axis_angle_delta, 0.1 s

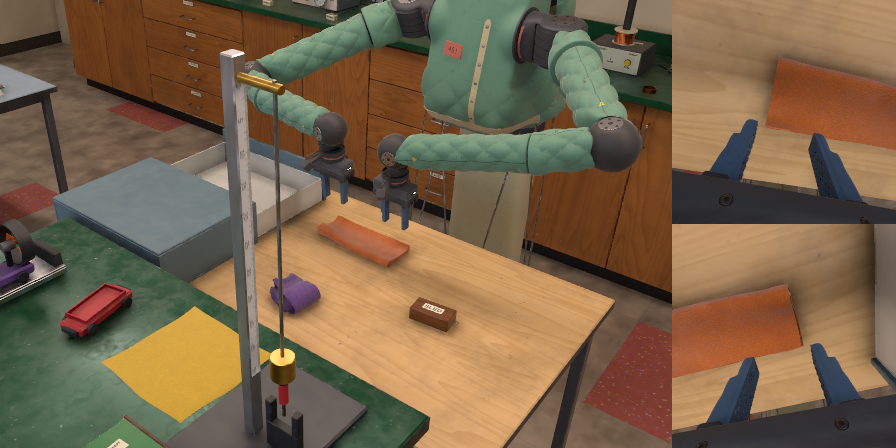R 614 -107 118, -11 0 -99, -1 -100 0, 52. L 615 100 118, -11 -1 -99, -1 -100 1, 52. Base. Camera 1967 1014 1065, -66 -55 -51, -64 76 2

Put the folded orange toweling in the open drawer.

right position: 0.1 -0.2 -3.6; rotation: 0.77 -0.63 0.12 4.2
left position: 0.0 0.2 -3.7; rotation: -0.75 -0.64 0.15 4.1
base: 0.0 0.0 0.0
